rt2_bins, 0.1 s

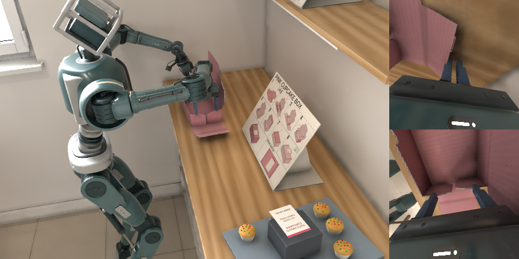R 478 16 79, 0 1 -100, 100 -2 0, 84. L 512 396 30, 23 -11 -97, 3 99 -11, 11. Base. Camera 36 -1447 984, 21 81 -55, 95 -29 -7

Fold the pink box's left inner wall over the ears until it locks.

0 128 128 128 128 128 128 60 127 123 136 124 121 129 226 128 128 128
